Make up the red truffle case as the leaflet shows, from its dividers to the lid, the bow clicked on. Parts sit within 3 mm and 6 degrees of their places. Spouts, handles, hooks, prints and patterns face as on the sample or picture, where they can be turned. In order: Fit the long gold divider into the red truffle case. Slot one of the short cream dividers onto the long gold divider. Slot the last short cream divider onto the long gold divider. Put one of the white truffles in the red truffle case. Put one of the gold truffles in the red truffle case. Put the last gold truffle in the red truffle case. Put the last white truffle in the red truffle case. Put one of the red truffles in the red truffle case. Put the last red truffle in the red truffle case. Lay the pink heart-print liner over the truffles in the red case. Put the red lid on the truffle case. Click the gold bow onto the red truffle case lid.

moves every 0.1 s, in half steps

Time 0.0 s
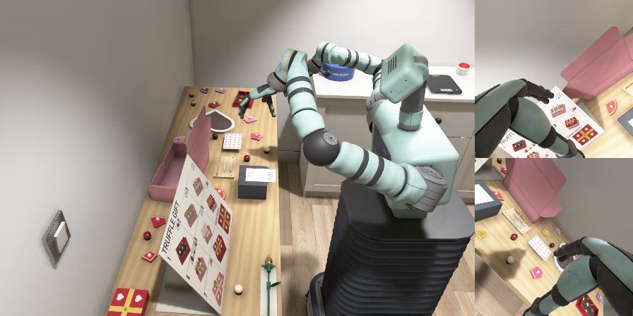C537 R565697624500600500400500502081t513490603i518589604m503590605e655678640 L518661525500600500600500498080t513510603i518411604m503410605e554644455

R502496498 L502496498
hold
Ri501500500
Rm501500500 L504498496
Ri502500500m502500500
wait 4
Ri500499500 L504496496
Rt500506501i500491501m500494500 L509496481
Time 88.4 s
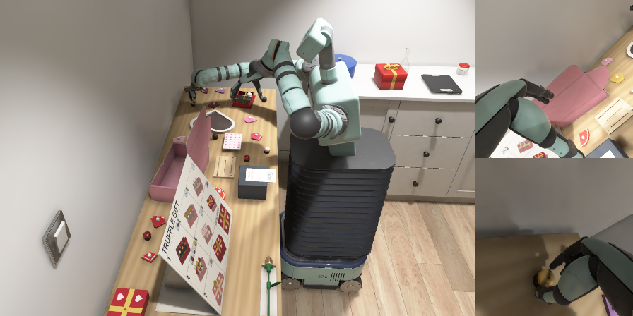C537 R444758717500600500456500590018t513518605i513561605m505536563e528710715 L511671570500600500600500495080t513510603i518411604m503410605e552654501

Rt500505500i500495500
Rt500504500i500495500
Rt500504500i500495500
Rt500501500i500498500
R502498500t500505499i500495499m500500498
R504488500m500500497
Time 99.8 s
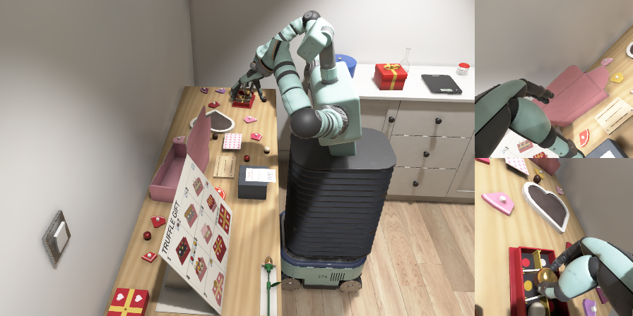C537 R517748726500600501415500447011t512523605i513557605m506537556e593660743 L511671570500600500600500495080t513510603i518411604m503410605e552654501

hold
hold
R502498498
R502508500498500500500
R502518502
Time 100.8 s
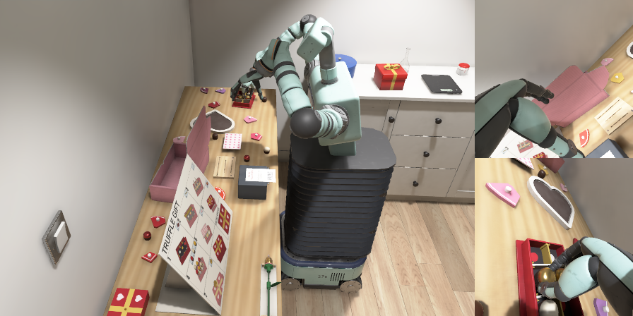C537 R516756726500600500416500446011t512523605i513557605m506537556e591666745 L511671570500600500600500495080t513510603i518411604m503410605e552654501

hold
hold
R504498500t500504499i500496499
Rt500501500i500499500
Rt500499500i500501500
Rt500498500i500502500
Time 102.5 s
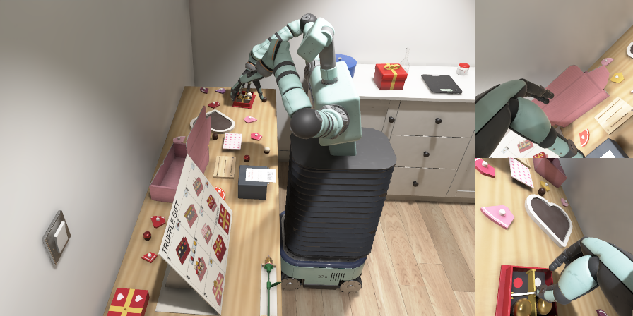C537 R510745716500600500424500436017t512519605i513559605m506536560e590667746 L511671570500600500600500495080t513510603i518411604m503410605e552654501

R464482406500470500500e454596527
R475486399498470500500t500501500e445592518
R487490393498472502500
R499494392500474502500
R509496393500474500500
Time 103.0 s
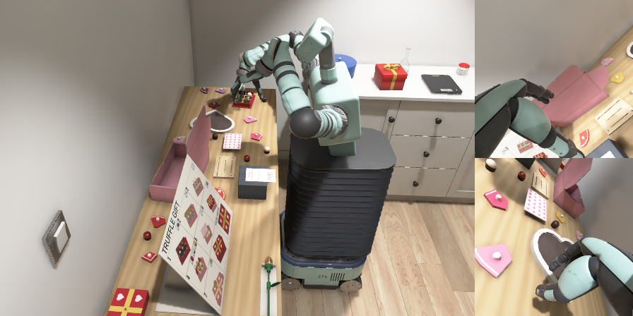C537 R504742689500600501444500417016t513519605i513559605m506536562e575689749 L511671570500600500600500495080t513510603i518411604m503410605e552654501

R519498394498474500500
R527498394498476500500
R531500398500478500500
R535502399500480500500
R539502399498480500500
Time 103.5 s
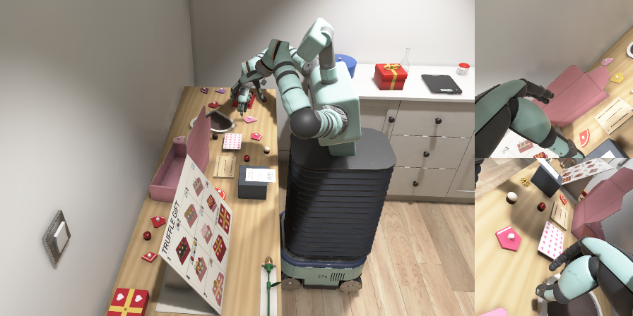C537 R510743660500600501463501407016t513520605i513559605m506536562e557701743 L511671570500600500600500495080t513510603i518411604m503410605e552654501

R543502403498480500500
R546502405498482500500
R548504405500482500500
R550506404500482500500
R552506406498484498500
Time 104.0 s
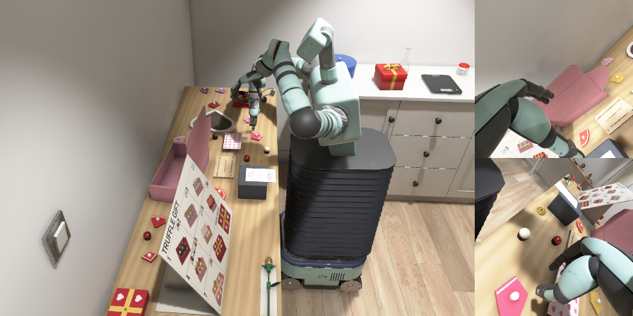C537 R523745634500600501481501402016t513520605i513559605m506536562e538710727 L511671570500600500600500495080t513510603i518411604m503410605e552654501

R550508410498486498500
R548510417498486500500
R542512433498488500500
R529512454500492500500
R516510477500496500500
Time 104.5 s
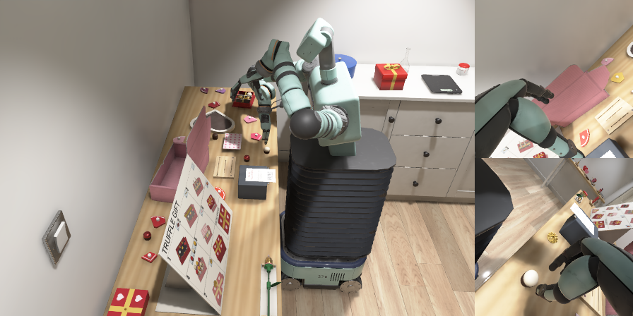C537 R534748613500600501492501400016t513520605i513559605m506536562e526716708 L511671570500600500600500495080t513510603i518411604m503410605e552654501

R508502493
R504498500
hold
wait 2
R500498502
R500498504
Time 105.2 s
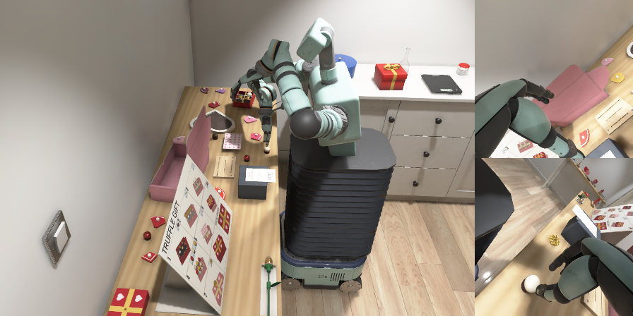C537 R534749612500600500493500400016t513520605i513559605m506536562e526717707 L511671570500600500600500495080t513510603i518411604m503410605e552654501

R500498504
hold
hold
Re504512500
Re512540493
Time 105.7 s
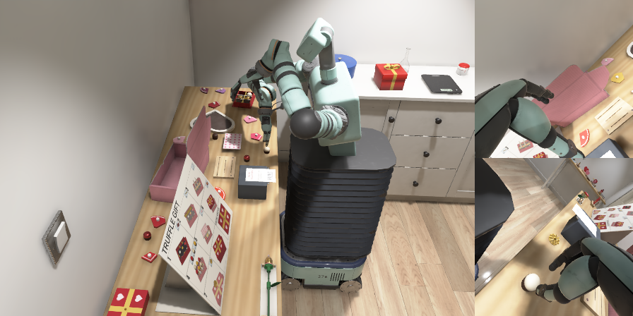C537 R534749613501600500493500400016t513520605i513559605m506536562e526717707 L511671570500600500600500495080t513510603i518411604m503410605e552654501

Re521564487
Re527572482
Re529568478
hold
Re508516493
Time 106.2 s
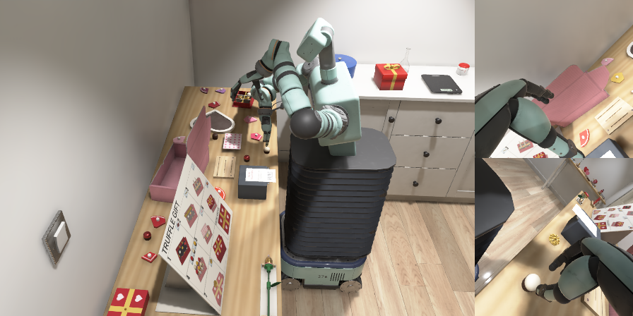C537 R534749613501600500493500400016t513520605i513559605m506536562e532733703 L511671570500600500600500495080t513510603i518411604m503410605e552654501

hold
hold
R504510500500498502500t500497500i500503500
R504524500t500494500i500505500
R504528500
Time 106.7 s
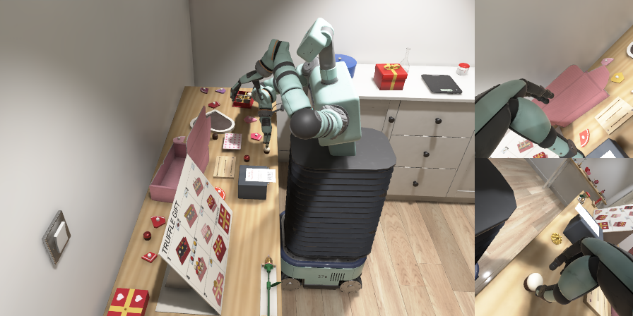C537 R534752612500600501493500400019t513517605i513562605m506536562e534736703 L511671570500600500600500495080t513510603i518411604m503410605e552654501

R502526502498500500500
R502522502
R502516502
R502508500
hold
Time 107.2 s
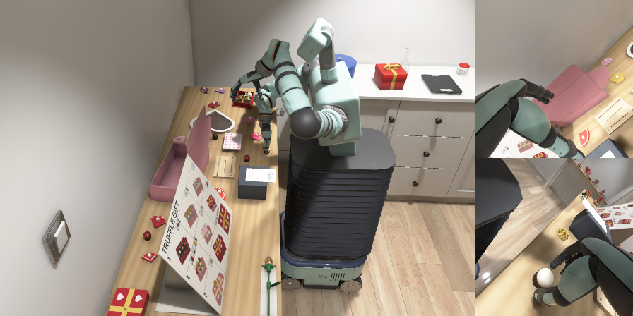C537 R534758612500600500493500400024t513514605i513564605m506536562e538740703 L511671570500600500600500495080t513510603i518411604m503410605e552654501

hold
hold
Rt500507500i500495500
hold
Ri500495500
Rt500505500i500495500
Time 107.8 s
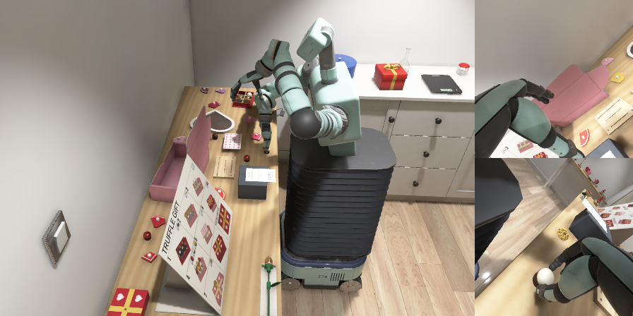C537 R534758612500600500493500400015t513520605i513559605m506536562e538740703 L511671570500600500600500495080t513510603i518411604m503410605e552654501

Rt500505500i500495500
Rt500505500i500495500
Rt500503499i501497499
Rt500505498i501494498m500500498
R500488502m500500497
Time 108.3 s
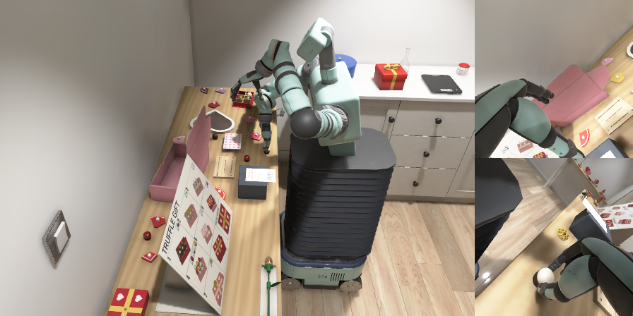C537 R534758612500600500493500400012t513522605i513557605m506537561e538740703 L511671570500600500600500495080t513510603i518411604m503410605e552654501

R500468504t500507499i500493499
R489452521500504500500m500500497
R471442544500508502500e489456539
R456444565500512500500e504456558
R447456580500514500500m500500498e519460569
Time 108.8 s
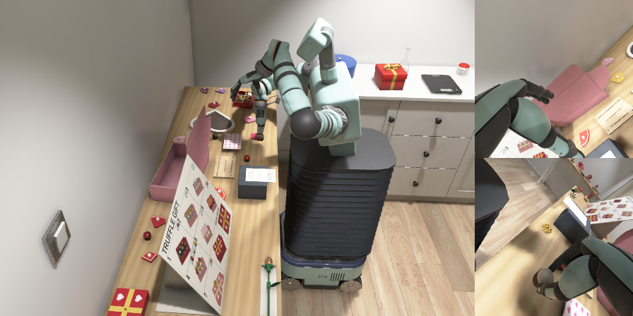C537 R527745623500600500486500401012t513522605i512556606m506537558e535730711 L511671570500600500600500495080t513510603i518411604m503410605e552654501

R444466586500516500500e531466572
R442474590500516500500e539472568
R442478590502518500500e542474561
R444484592502518500500
R446486594500520500500
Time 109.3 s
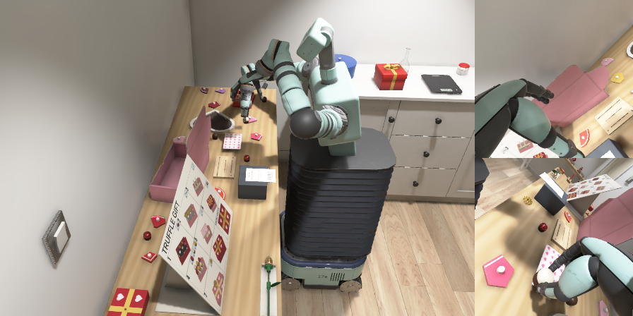C537 R510739648500600499470499404012t513522605i512557606m506537556e546722730 L511671570500600500600500495080t513510603i518411604m503410605e552654501

R448490596500520502500
R453492597502522502500e545486537
R457494597502522500500e542488531
R461498599502524500500e544486529
R467500602502526500500e546486527
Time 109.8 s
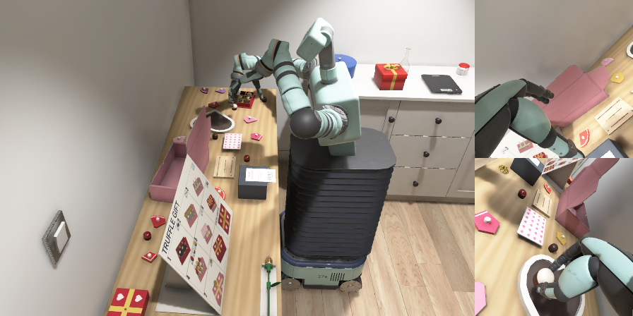C537 R498738676500600499451499413012t513522605i512557606m506537556e559717741 L511671570500600500600500495080t513510603i518411604m503410605e552654501

R477502606502528500500e550488527
R487506607502530502500e556490526
R499510606500532502500e564488526
R513516605500534500500e572490523
R527522598502536500500e575494519
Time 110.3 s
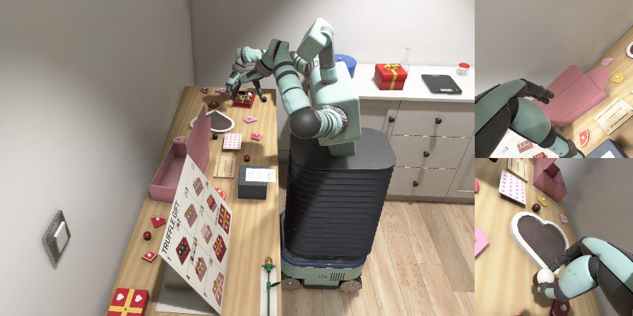C537 R497741705499600499427498432012t513522605i512557606m506537556e577714748 L511671570500600500600500495080t513510603i518411604m503410605e552654501

R538526588502534500500e577500513
R539528570502528500500
R529528542502518498500
R517522521502510498500
hold
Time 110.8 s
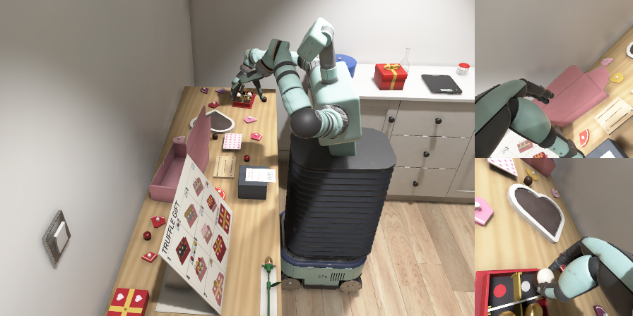C537 R504748719499600500416499446012t513522605i512557606m506537556e592715750 L511671570500600500600500495080t513510603i518411604m503410605e552654501

hold
hold
hold
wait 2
R502496496
hold
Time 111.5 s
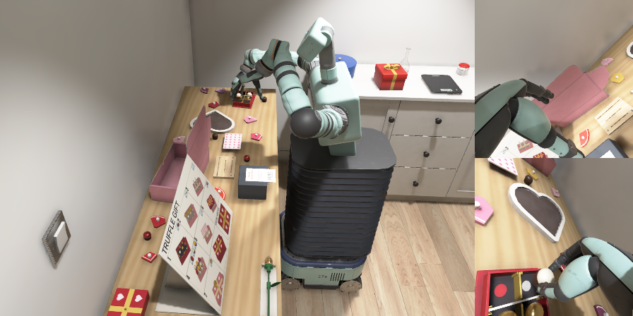C537 R504748719499600500416500446012t513522605i512557606m506537556e592715750 L511671570500600500600500495080t513510603i518411604m503410605e552654501

hold
hold
R504510500
R506522500500498500500
R506524500
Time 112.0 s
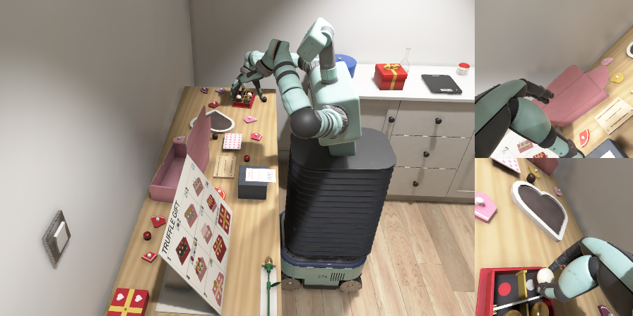C537 R504751718500600500416500446012t513522605i512557606m506537556e593717749 L511671570500600500600500495080t513510603i518411604m503410605e552654501

R504520500
R502518500
R502514498
R502506498
hold
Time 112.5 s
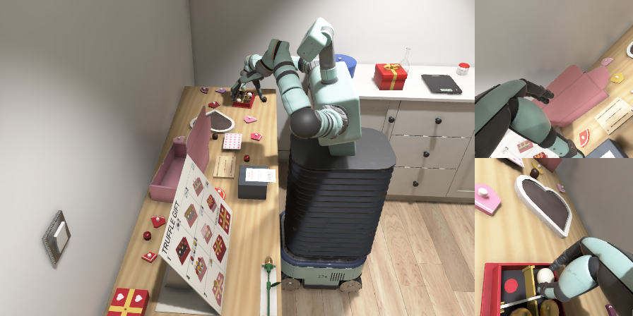C537 R504756718500600500416500445012t513522605i512557606m506537556e593720748 L511671570500600500600500495080t513510603i518411604m503410605e552654501

hold
Rt500505499i501495499
Rt500502500i500498500
Rt500499500i500501500
Rt500499500i500501500
Rt500498500i500502500
Rt500498500i500503500
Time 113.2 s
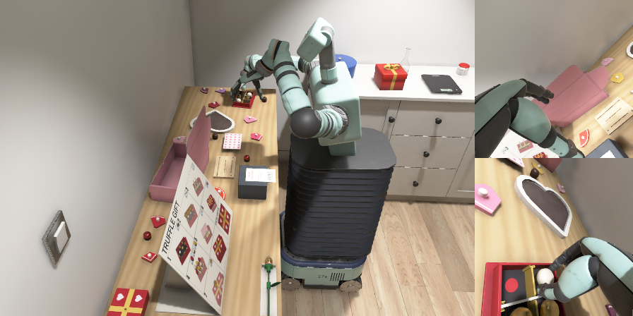C537 R504756718500600500416500445014t513521605i512558606m506537556e593720748 L511671570500600500600500495080t513510603i518411604m503410605e552654501

Rt500497500i500503500
Rt500496500i500504500
hold
Rt500496500i500504500
R502494500t500495500
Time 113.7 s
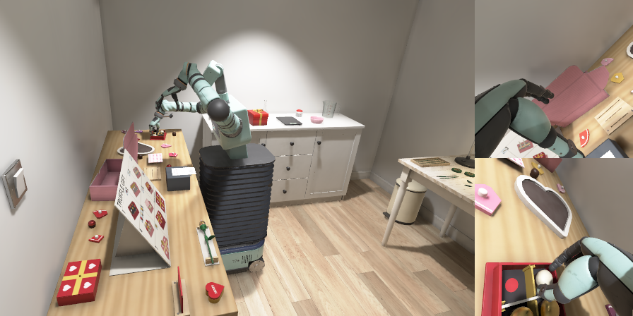C524 R371681732500600500439500421016t513520605i513559605m506537556e446645790 L427597594500600500596500528080t513510603i518411604m503410605e489580543

R502480501i500505500
R503464497
R503456480t500499500i500499500m500500502
R505456460500502500500t500502500i500497500m500500504
R507462431t500503500i500496500m499500505e458482486
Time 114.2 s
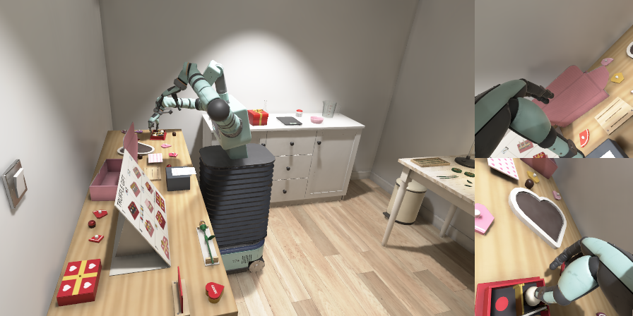C524 R372672726500600500438500421020t513517605i513561605m506536559e442639790 L427597594500600500596500528080t513510603i518411604m503410605e489580543

R509470409500502500500t500503500e444492476
R514478398498504499500e437500466
R517484395498504499500m500500501e435508459
R523488394m500500501e433516450
R528490393498502501500e433522442
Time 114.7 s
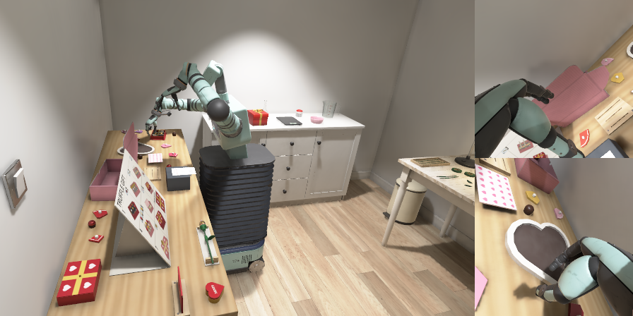C524 R376668698500600500436500423017t513519605i513560605m505536562e426639781 L427597594500600500596500528080t513510603i518411604m503410605e489580543

R531492395498504501500e433526434
R537494398e437526428
R540496401500502500500e439524421
R544496402500502500500e443522414
R548498403498504499500
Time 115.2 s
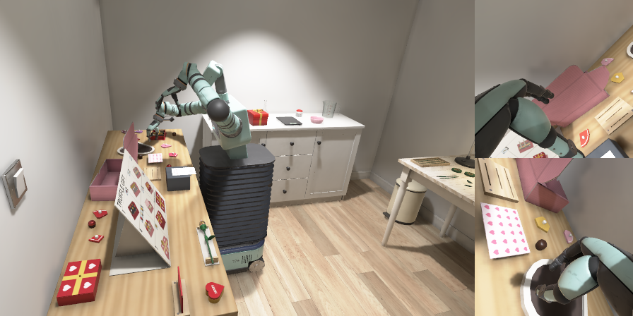C524 R386668670500600501434500425017t513519605i513560605m505536562e409645761 L427597594500600500596500528080t513510603i518411604m503410605e489580543

R551498404
R555500407498502499500
R556502410498502499500
R558502412500502500500e478512394
R561504413500502500500
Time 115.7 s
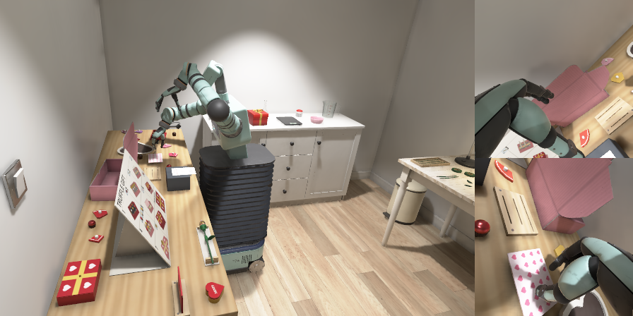C524 R401669644500600501432500427017t513519605i513560605m505536562e398647733 L427597594500600500596500528080t513510603i518411604m503410605e489580543

R563506414498504499500
R565506416
R563510424498502499500
R556512433
R543514452
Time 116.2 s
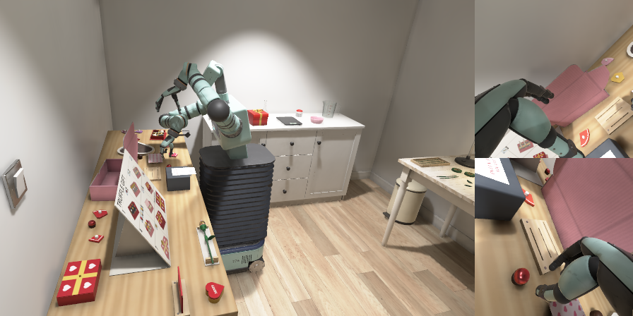C524 R417673623500600500430500428017t513519605i513560605m505536562e399647705 L427597594500600500596500528080t513510603i518411604m503410605e489580543

R526514472
R511506489
R504500499
R501498502500502500500
R501496502
